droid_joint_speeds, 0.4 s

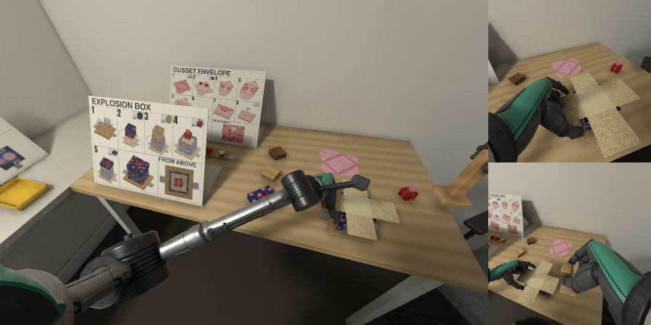R joints 37 84 -21 102 110 -56 22, 506 -328 273, -2 61 -79, 100 1 -2, 9, tips 15 28 124, 16 60 126, 6 45 63, -10 43 56, -22 41 51. L joints 39 12 -55 98 12 -63 71, 508 -119 71, 6 -51 -86, -100 -1 -6, 56, tips 15 2 124, 15 -95 125, 6 -44 74, -10 -41 66, -21 -39 60. Torso joints 265. Base. Camera 129 22 525, 71 21 -67, 26 -97 -3

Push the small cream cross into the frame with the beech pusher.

[0.09, -0.20, -0.22, 0.35, -0.54, 0.18, 0.55, 1.00, 0.000, 0.000, 0.000, 0.000, 0.000, 0.000, 0.000, 0.000, 0.000, 0.000, 0.000, 0.000, 0.000, 0.000, 0.000, 0.02, -0.01, 0.01, 0.02, 0.01, -0.03, 0.00, 0.42, 0.000, 0.000, 0.000, 0.000, 0.000, 0.000, 0.000, 0.000, 0.000, 0.000, 0.000, 0.000, 0.000, 0.000, 0.000, 0.001, 0.000, 0.000, 0.000]
